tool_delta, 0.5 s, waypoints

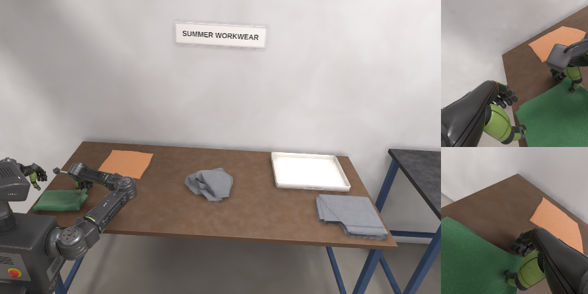R -688 1130 1354, -13 99 -6, -5 5 100, 42, tips 15 18 124, 21 75 125, 4 75 125, -12 76 122, -28 78 109. L -847 1040 1289, 17 98 8, 3 8 -100, 49, tips 15 -15 124, 21 -79 125, 4 -79 125, -13 -79 121, -28 -82 109. Base. Camera 1154, 2 52 85, 100 -5 0

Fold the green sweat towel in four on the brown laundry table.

R500496502500500500489t500506500i500495500m500494500r500493500l501492500 L500500500500500500499t500500500i500500500m500500500r500501500l500500500
